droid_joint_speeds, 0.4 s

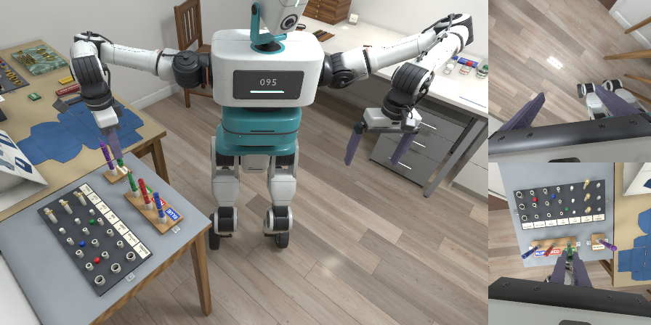R joints 69 105 -49 125 -74 103 -96, 269 -443 222, 1 -1 -100, -86 -50 0, 15. L joints -17 119 34 126 121 -84 48, 327 295 242, 0 0 -100, 0 -100 0, 128. Torso joints 346. Base. Camera 919 -120 831, -70 6 -71, 4 100 4

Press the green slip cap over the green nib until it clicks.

[-0.07, 0.08, -0.15, 0.14, -0.08, -0.23, 0.03, 1.00, 0.00, 0.00, 0.00, 0.00, 0.00, 0.00, 0.00, 0.00, 0.000, 0.000, 0.000, 0.000]
